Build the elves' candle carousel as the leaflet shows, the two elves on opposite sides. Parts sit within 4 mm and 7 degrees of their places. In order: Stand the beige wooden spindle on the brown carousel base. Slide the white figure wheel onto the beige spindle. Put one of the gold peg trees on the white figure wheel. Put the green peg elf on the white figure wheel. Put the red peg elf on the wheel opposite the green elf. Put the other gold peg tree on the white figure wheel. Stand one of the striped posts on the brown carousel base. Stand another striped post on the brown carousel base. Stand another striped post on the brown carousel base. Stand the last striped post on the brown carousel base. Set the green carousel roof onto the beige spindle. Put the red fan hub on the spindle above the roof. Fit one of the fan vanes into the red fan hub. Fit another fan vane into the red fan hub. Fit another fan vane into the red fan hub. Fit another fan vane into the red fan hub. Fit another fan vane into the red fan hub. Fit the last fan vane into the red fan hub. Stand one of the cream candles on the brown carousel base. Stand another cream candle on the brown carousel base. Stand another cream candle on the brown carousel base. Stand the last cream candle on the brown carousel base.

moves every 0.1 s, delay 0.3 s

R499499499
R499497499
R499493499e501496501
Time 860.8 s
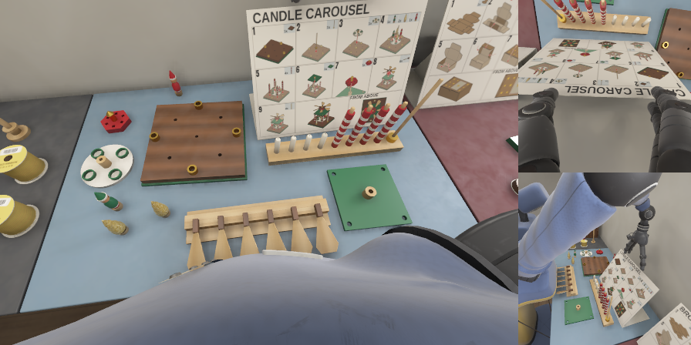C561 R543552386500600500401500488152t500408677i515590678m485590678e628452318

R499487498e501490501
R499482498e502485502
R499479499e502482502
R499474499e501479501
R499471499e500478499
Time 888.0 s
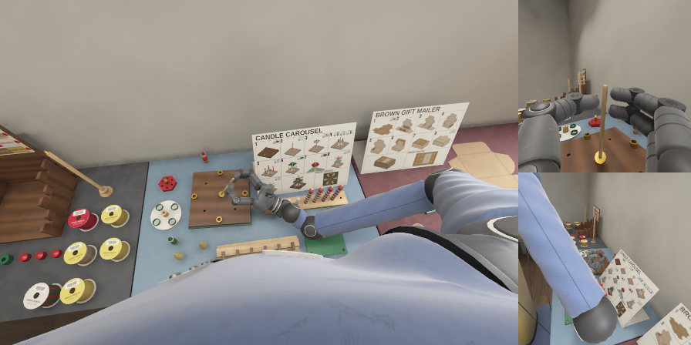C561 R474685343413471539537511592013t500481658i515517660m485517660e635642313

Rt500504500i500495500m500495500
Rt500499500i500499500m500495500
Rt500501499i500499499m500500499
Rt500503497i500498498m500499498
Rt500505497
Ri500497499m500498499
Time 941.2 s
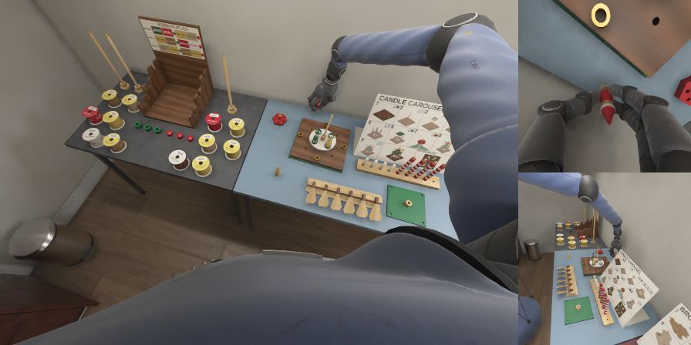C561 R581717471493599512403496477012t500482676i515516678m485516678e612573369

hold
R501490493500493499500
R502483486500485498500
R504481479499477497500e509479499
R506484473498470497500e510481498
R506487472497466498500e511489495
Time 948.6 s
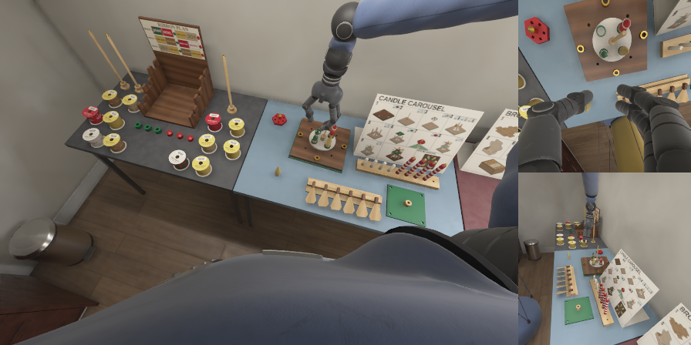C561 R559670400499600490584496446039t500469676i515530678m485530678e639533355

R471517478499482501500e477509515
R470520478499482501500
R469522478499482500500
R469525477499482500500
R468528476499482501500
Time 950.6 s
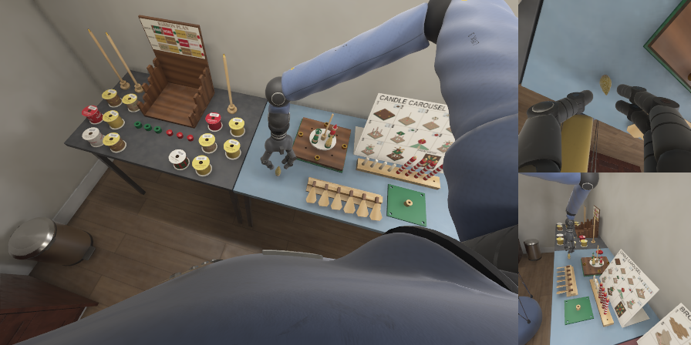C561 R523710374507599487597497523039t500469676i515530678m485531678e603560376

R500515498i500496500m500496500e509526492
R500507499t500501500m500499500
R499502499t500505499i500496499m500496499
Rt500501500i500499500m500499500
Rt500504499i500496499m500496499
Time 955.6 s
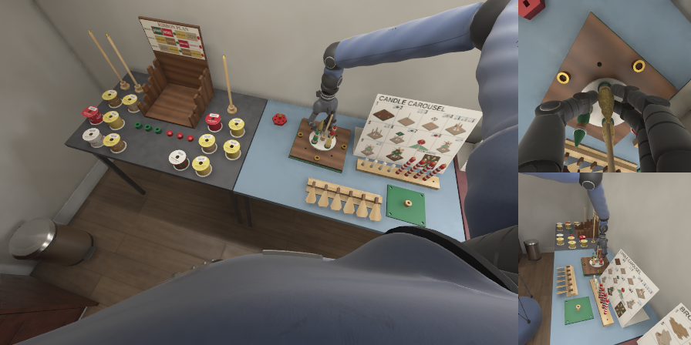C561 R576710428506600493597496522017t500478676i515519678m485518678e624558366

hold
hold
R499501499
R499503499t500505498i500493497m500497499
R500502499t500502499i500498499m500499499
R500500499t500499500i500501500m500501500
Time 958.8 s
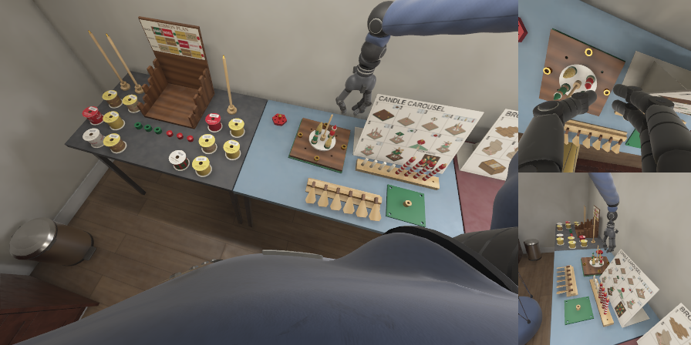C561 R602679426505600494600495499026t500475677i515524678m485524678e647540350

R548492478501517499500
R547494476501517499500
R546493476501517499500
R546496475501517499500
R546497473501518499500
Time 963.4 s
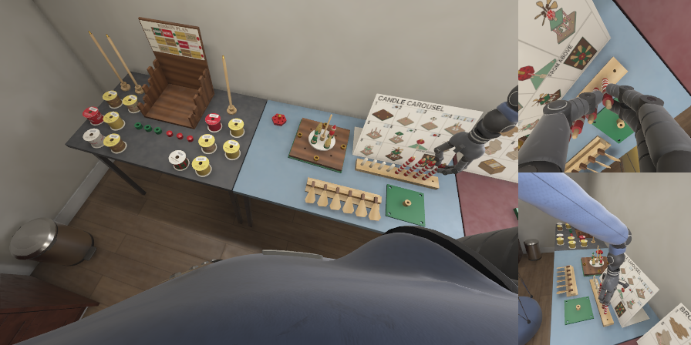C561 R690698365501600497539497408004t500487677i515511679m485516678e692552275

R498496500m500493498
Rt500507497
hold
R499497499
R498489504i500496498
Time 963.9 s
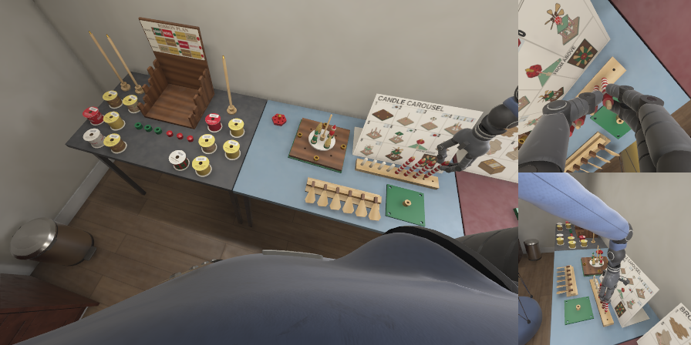C561 R690693365501600497539497408004t500486676i515511678m485515678e692552273

R495480511500499500500
R487472520500497500500
R480468528499496500500
R473468531499495500500t500508497i500495498m500492497
R469469531499495499500
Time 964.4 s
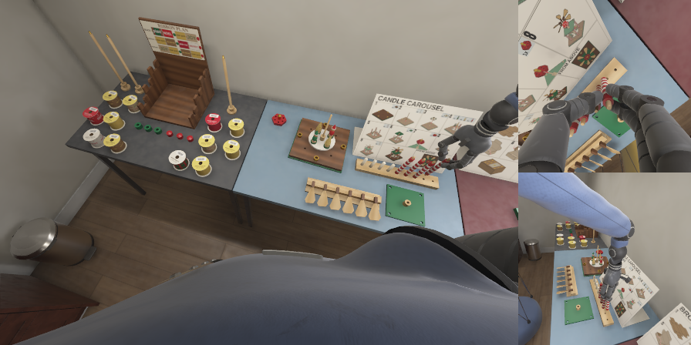C561 R690691367501600497539497408004t500487676i515511678m485515678e692552274

R466471530500495499500
R464473529500494500500
R463475528499493500500
R460477528499493500500
R459480527499494500500
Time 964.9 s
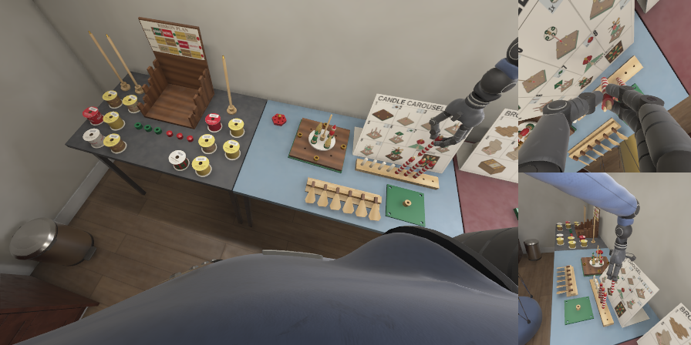C561 R677675383502600497546496412004t500487676i515511678m485515678e689549287

R457481527500493500500
R456484526500493500500
R455486525499493501500e480492537
R455488524499492501500e476486540
R454490524500492500500e475482538
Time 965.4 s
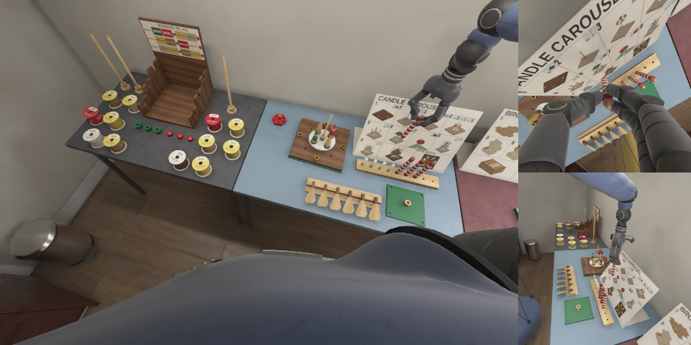C561 R655662400503600496558495419003t500487676i515511678m485515678e682545304

R452492524500492500500
R453495523500492500500
R453498522500493500500
R452502521499493500500
R452505520499493500500e468501536
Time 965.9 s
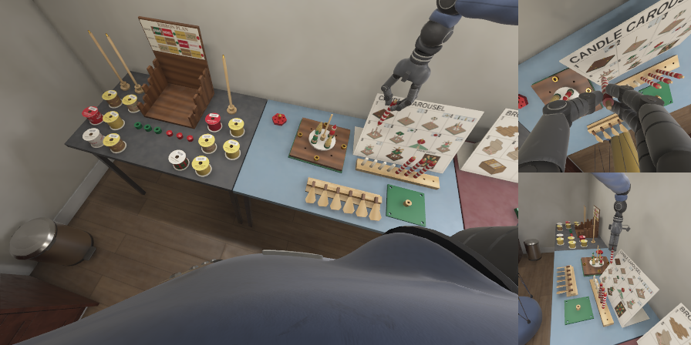C561 R630657414503600495570494428003t500487676i515511678m485515678e670537325

R451508520500493501500e467502534
R453512518500493501500i500496499
R454515517500493500500
R456519516500494500500
R456524514500494500500
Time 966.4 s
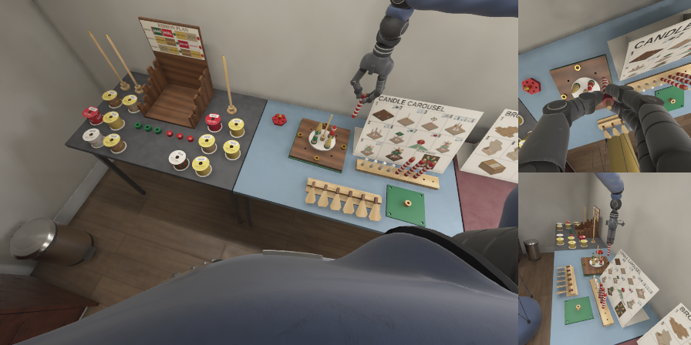C561 R605660427504600494579493439003t500487676i515511678m485515678e653536344

R459528513501494501500
R463532511501495501500
R467537508501495500500e468522522
R473538507501496500500e470523518
R482533504501497500500e478522512
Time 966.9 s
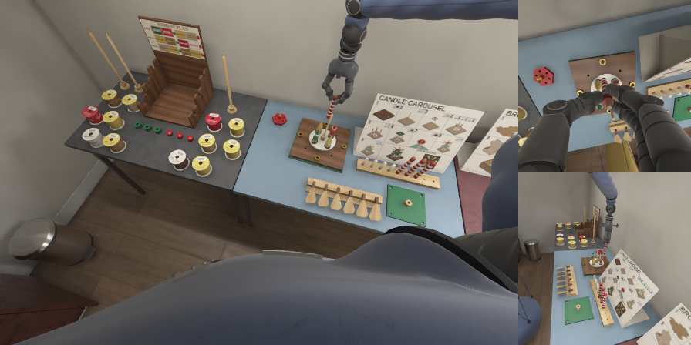C561 R582672436504600494586493449003t500487676i515511678m485515678e635543359

R492525500500498500500e487518505
R498512499
hold
hold
R499498499501500500500
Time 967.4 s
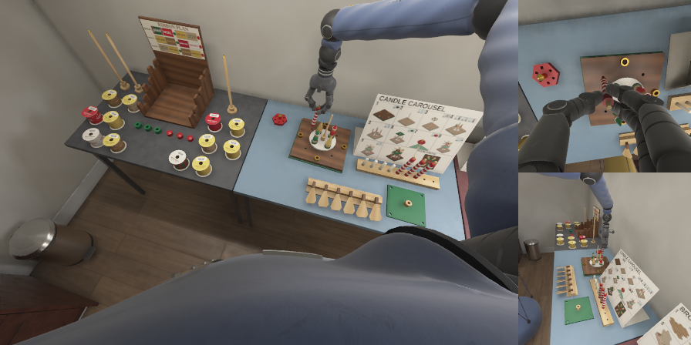C561 R570691439505600493589493455003t500487676i515511678m485515678e622553367

hold
hold
R500500499
R500502499
R500504499
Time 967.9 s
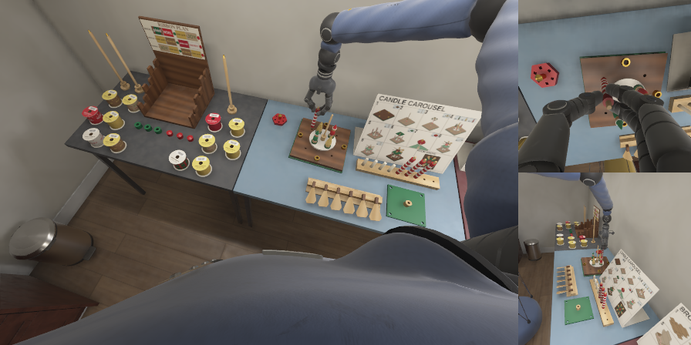C561 R570692440505600494589493455003t500487676i515511678m485515678e622554367

R499504499
hold
hold
hold
R500503498
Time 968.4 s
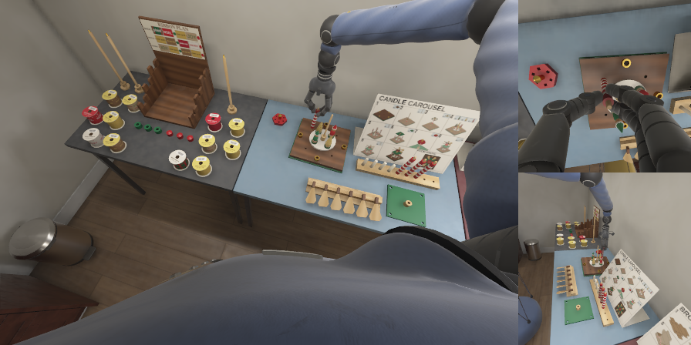C561 R570694440505600494589493455003t500487676i515511678m485515678e621555367

R500508498t500506498i500497499m500493498
R499506499t500502499i500499499m500498499
Rt500499500i500501500m500501500
R499499499t500498500i500502500m500502500
Rt500497500i500504500m500503500
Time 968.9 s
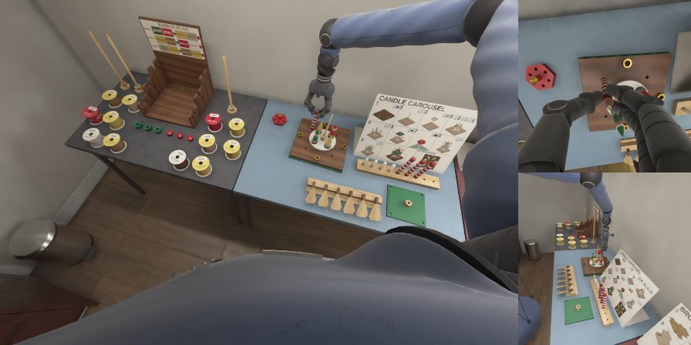C561 R570697440505600494589493455004t500487676i515511678m485515678e621556368

Rt500496500i500505500m500504500
Rt500494500i500508500m500505500
Rt500496500i500506500m500503500
Rm500499500
Ri500501500
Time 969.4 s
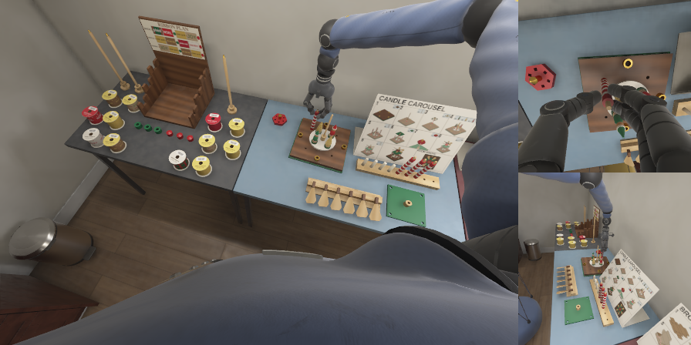C561 R570697440505600494589493455012t500483677i515515678m485519678e621557368

hold
hold
R499489499
R499480499
R499474498
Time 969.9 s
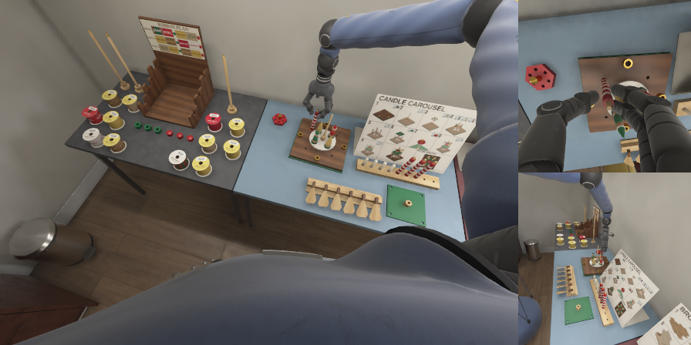C561 R570697440505600494589493455017t500479677i515520678m485519678e621557368

R501475496
R509476493500503500500
R518480486500506500500t500496500i500504500m500504500
R529484478500510500500t500495500m500505500
R538489472500513500500i500504500
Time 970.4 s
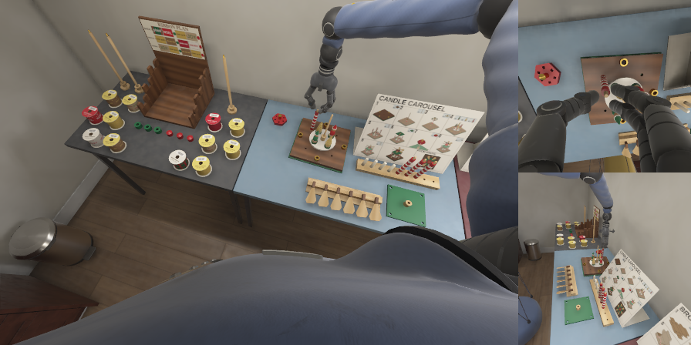C561 R571687439505600495589493454017t500479677i515520678m485519678e624552366

R543493469501515500500
R543495468501517500500
R540496470500518500500e535498472
R537496472500518499500
R536496473500518499500
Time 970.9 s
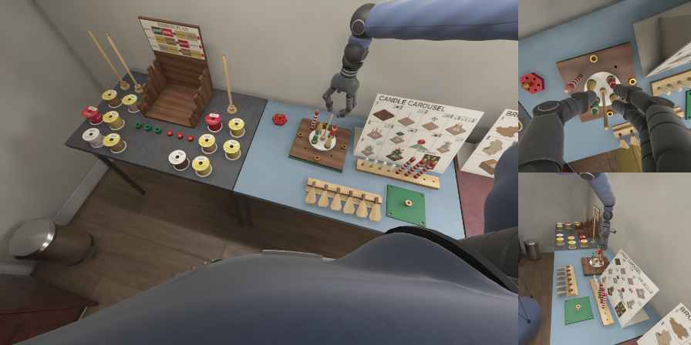C561 R589681426503600496576495435027t500475677i515524678m485524678e643548353

R536497473500518500500
R536498473500518500500
R535498473501518500500
R534498475501518500500
R534498475500518500500
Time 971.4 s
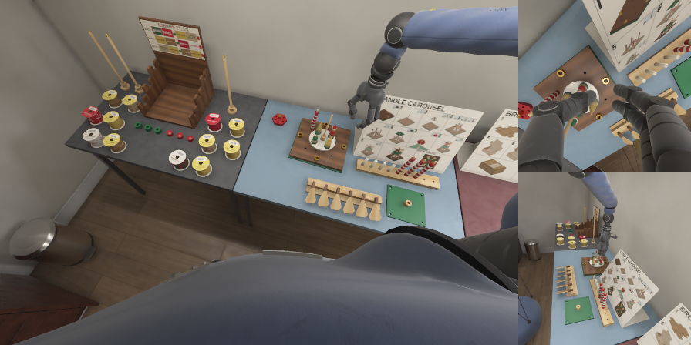C561 R608680413502600495553495415027t500474677i515524678m485524678e661548336

R534499474500518500500
R535499473500518500500e521501468
R537500472500518500500e519499465
R539500471500518499500
R540500470500517499500
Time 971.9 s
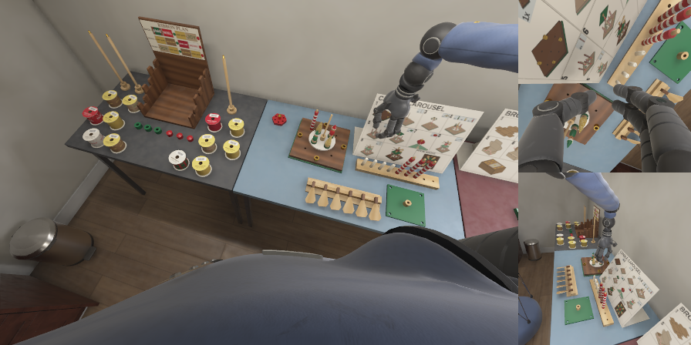C561 R629680398500600496517496402027t500474677i515524678m485524678e675550316

R541502469500517500500
R541503469500516500500
R540505471500514500500
R530508477500509500500
R518510485500505500500
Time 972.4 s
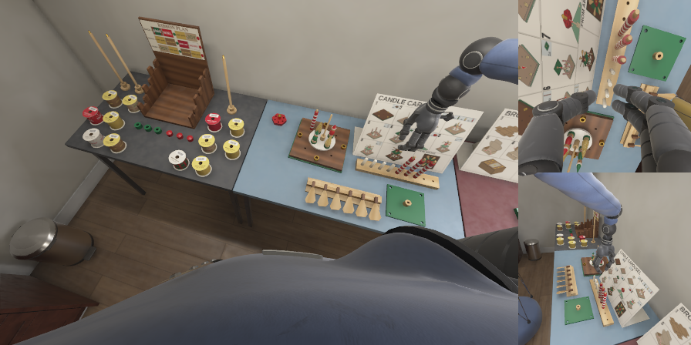C561 R648681384500600497487497401027t500474677i515524678m485524678e686550295

R508506493500503499500
hold
hold
R499504499
R500511499
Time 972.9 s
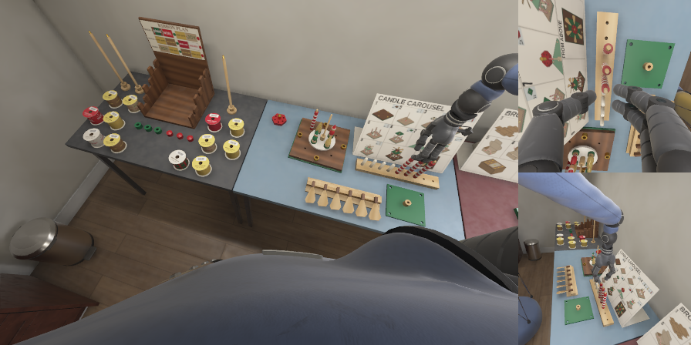C561 R662686374499600497471497404027t500474677i515524678m485524678e690552283

R500519500
R500522500t500504500i500496500m500496500
R499520499t500503499i500498499m500497499
R499514500t500503500i500497500m500496500
R499507499t500502499m500498499
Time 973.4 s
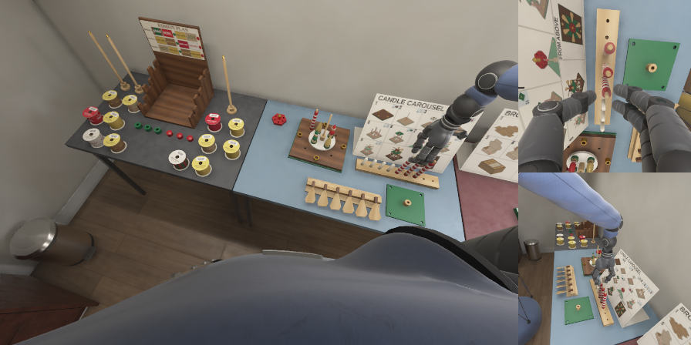C561 R663692374499600496471496404027t500474677i515524678m485524678e689553285

Rt500505499i500497499m500496499
Rt500501500i500499500m500499500
Rt500503499i500498499m500498499
Rt500503501i500497501m500497501
hold
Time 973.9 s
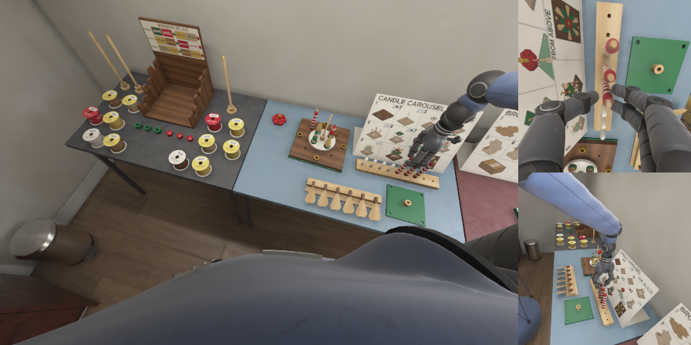C561 R663698374499600497471496404017t500480676i515520677m485519677e688554288

Ri500497501m500497501
Rt500504500i500495500m500495500
Rt500505500i500495500m500495500
Rt500505500i500494500m500495500
Rt500501499i500499499m500498499
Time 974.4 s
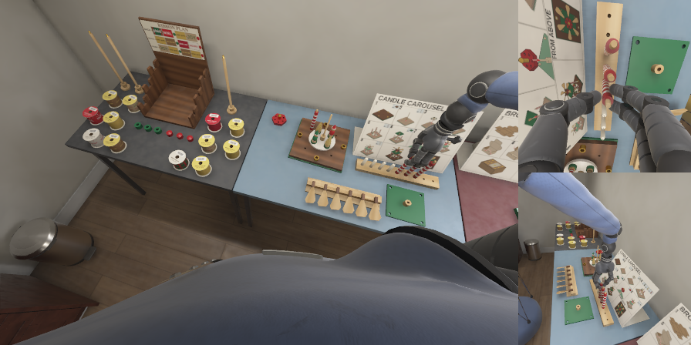C561 R663698374499600497471497404010t500483677i515517678m485516678e688554288

Rt500504498i500497498m500496498
Rt500507496i500495497m500494497
hold
R499493499t500508497i500494498
R499488498
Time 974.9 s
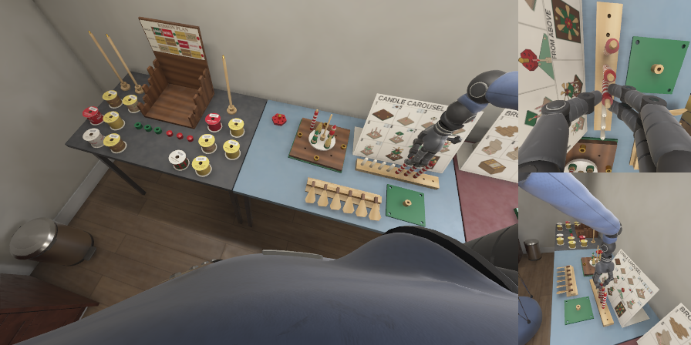C561 R663698374499600497471497404006t500485677i515514678m485513678e688554288

R499486498
R498487499m500494498
R499492500
hold
R499499499
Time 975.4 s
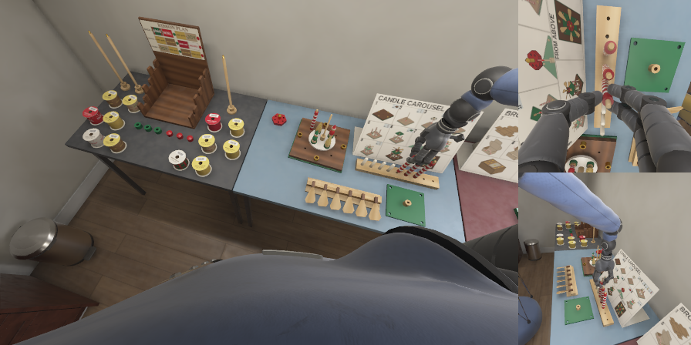C561 R663694374499600497471497404004t500486676i515514678m485513678e689554286

hold
R498497498
R492495494500499500500
R483493490500498500500
R469493487500496500500
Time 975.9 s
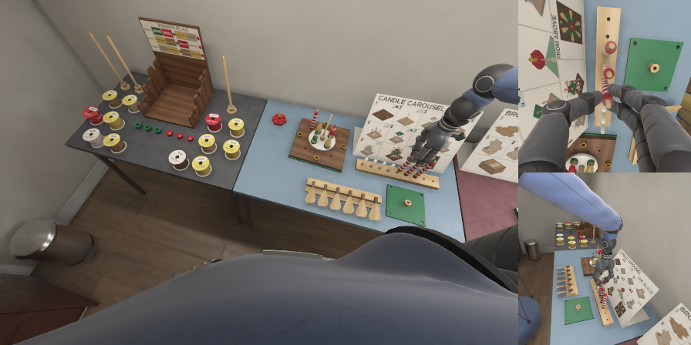C561 R663693374499600497471497404004t500486676i515514678m485513678e689553286

R458494486500494500500e499498506
R452494492500492500500e495497516
R449492499500491500500
R450491506499490500500
R452491511499489501500
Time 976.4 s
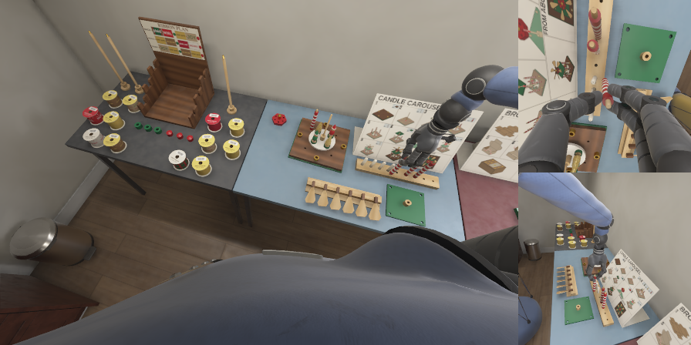C561 R648691369500600497478497403004t500486676i515514678m485513678e689553285

R452491517499489501500
R454491519499490500500
R455492522499490500500e479497542
R456494525500489501500e476497543
R457497527500490501500e473499544
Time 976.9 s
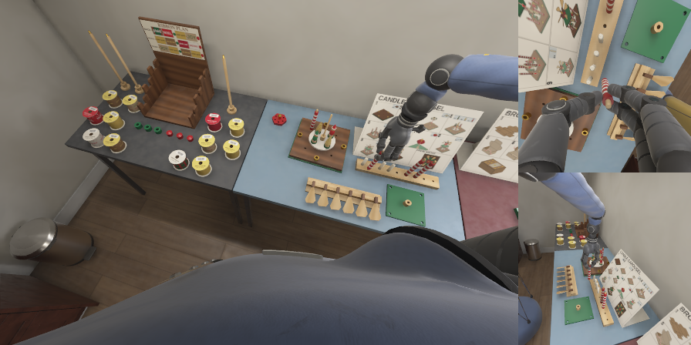C561 R622687375500600496497496400004t500486676i515514678m485513678e683552301

R459500527500491500500
R460504528500492500500
R464508526500493500500
R472510520500495500500
R482510512501497500500
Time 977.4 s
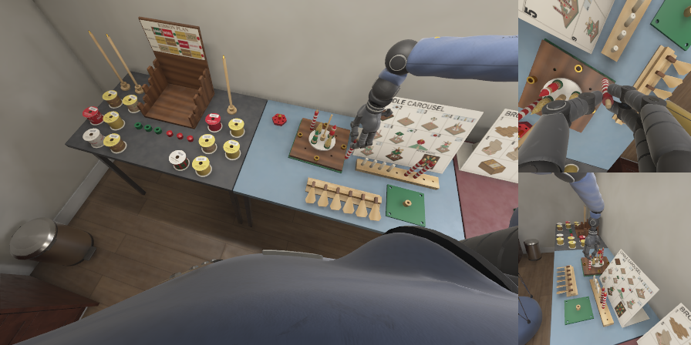C561 R600686390501600495516495401004t500486676i515514678m485513678e670552325

R492506504
hold
R499498499
hold
hold
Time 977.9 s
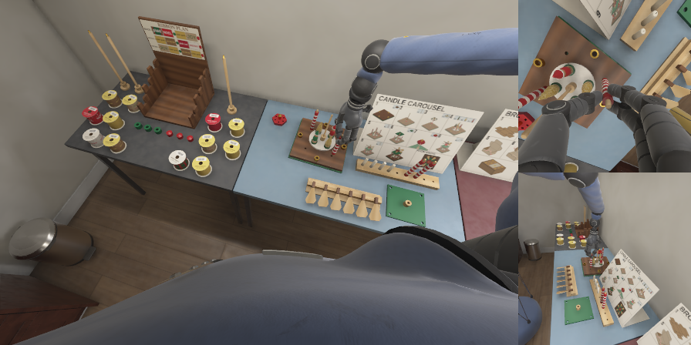C561 R590691397502600495522495403004t500486676i515514678m485513678e659555338

hold
R499500499
R498502499
R498503499
R499503500
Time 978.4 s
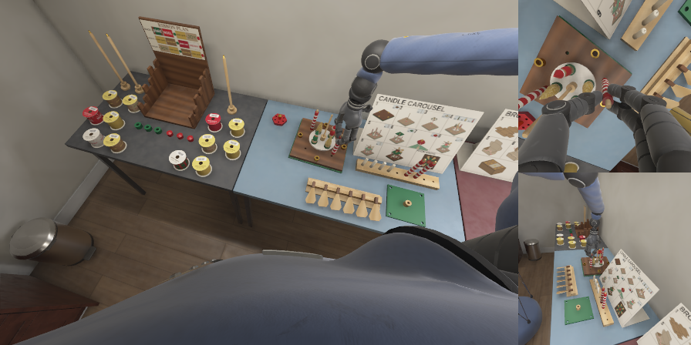C561 R590691398501600495522495403004t500486676i515514678m485513678e659555338

R499504499
R499503499
R499501499
hold
hold
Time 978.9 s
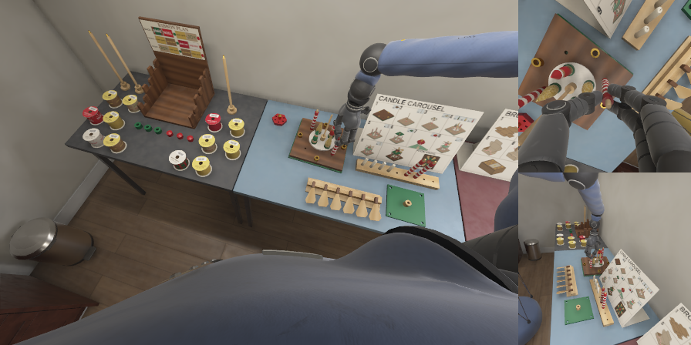C561 R589694398501600495522495403004t500486676i515514678m485513678e659556339

hold
R499501498
R499504498
R499505499
R500505499t500505498i500496499m500495498
Rt500502499i500499499m500498499
R499499499t500499500i500501500m500501500
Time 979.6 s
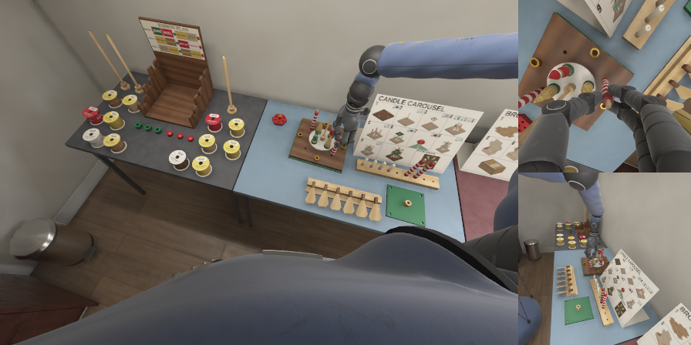C561 R589696398501600495522495403004t500486676i515514678m485513678e658557339

Rt500498500i500502500m500502500
R499499499t500496500i500503500m500504500
Rt500496500i500504500m500504500
Rm500504500
Rt500498500i500502500m500503500
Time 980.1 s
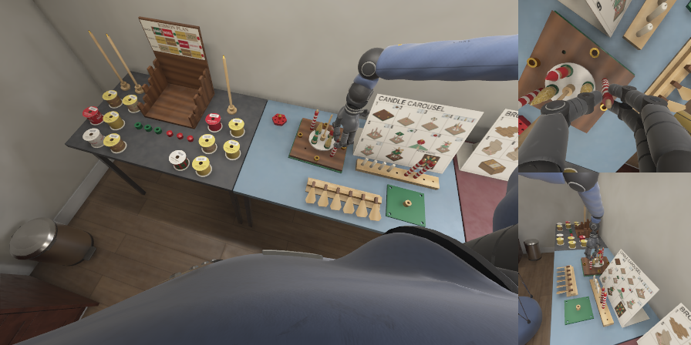C561 R589698398501600495522495403007t500485676i515515678m485514678e658558339

hold
Rt500499500
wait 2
R499490499e500493501
R499481499e501490500
R499475499
R501473498
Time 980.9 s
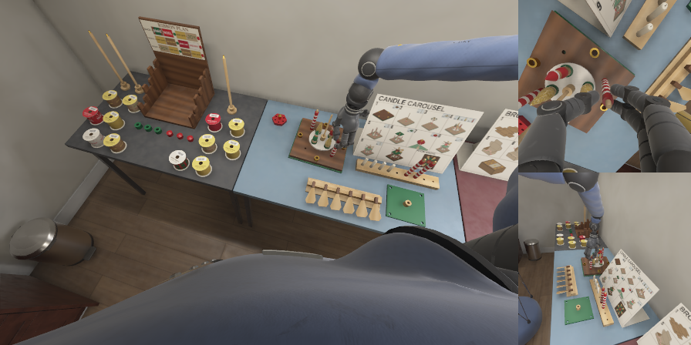C561 R589698398501600495522495403016t500480676i515519678m485519678e658558339

R509476495500501500500
R519478493500504500500t500495500i500505500m500504500
R533483488500507500500t500494500m500505500
R544488485500509500500
R549493483500510500500t500498500e527497463
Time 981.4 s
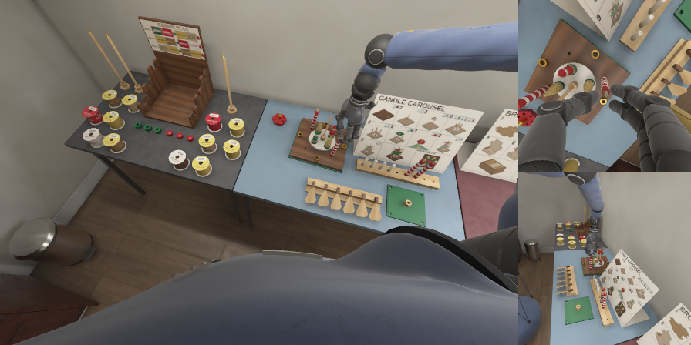C561 R590687398501600496522496403016t500480676i515519678m485519678e661552336

R549495483500511500500i500501500
R549495483500513499500
R548496483500514499500
R549497483500514500500
R548498483500514500500
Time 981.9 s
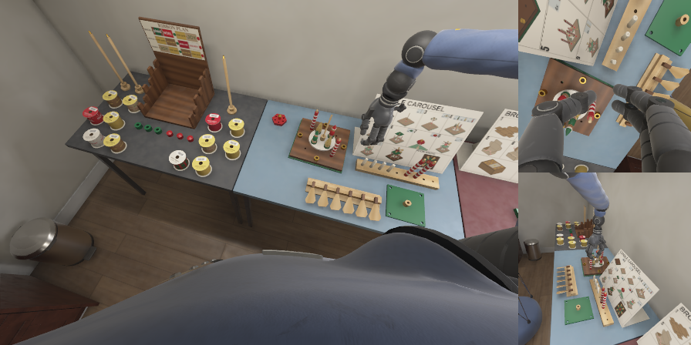C561 R614681390500600496505496400027t500474676i515524678m485524678e675550317

R549499483500514500500
R549499484500514499500
R548500484500513499500
R547501484501511500500
R547504483501510500500
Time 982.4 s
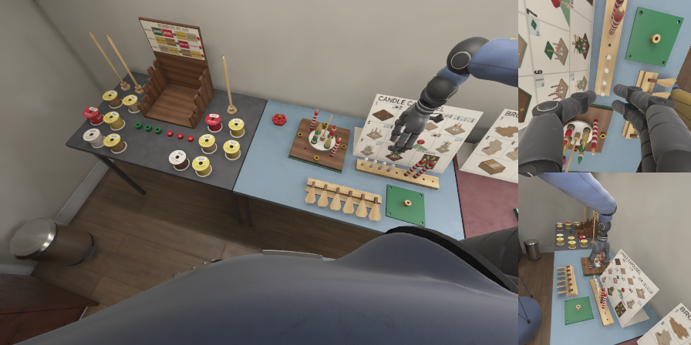C561 R641680381499600496478496403027t500474676i515524678m485524678e686551296

R545506484500509499500
R533508488500507499500
R520510492500504499500
R509506496
R501500499
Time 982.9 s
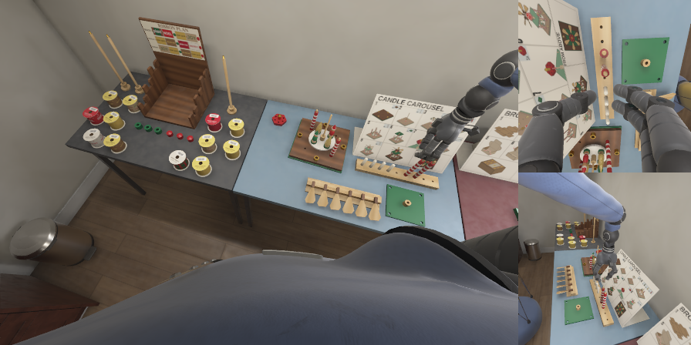C561 R665682374498600497459496409027t500474676i515524678m485524678e691552280

hold
hold
R498505498
R498512499
R499519499
